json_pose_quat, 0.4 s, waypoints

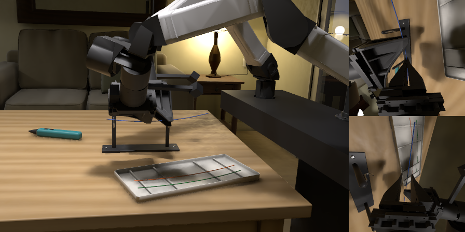R 447 -24 102, -2 68 -73, 1 73 68, 23. L 497 -17 105, -2 -66 -75, 3 75 -66, 1. Camera 645 825 329, -23 -94 -24, -97 23 4
{"right": {"position": [0.447, -0.024, 0.102], "rotation": [0.011, -0.001, -0.931, -0.364], "gripper": 0.023}, "left": {"position": [0.497, -0.017, 0.105], "rotation": [0.002, -0.019, -0.935, 0.354], "gripper": 0.001}}

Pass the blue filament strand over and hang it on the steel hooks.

{"right": {"position": [0.446, -0.023, 0.103], "rotation": [0.012, 0.000, -0.931, -0.365], "gripper": 0.000}, "left": {"gripper": 0.000}}
